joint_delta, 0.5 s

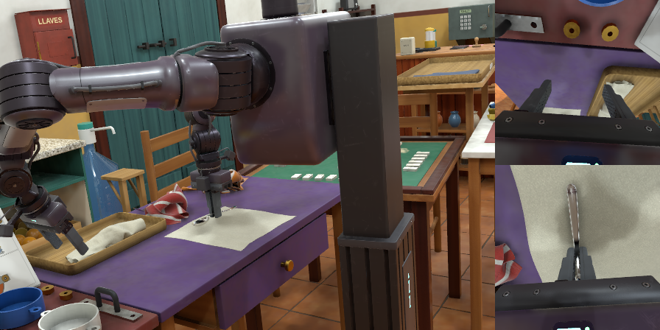R joints 87 53 -112 109 -67 -9 62, 412 -237 833, -1 0 -100, -99 15 1, 6. L joints 98 50 -119 87 -52 30 34, 519 207 906, -6 -46 -88, 99 -15 1, 80. Torso joints 748. Base. Camera -419 1076 1341, 46 -85 -24, -89 -45 -11

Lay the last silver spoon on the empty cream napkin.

R484494492487524490493494 L499499499499501500500500 B500500500
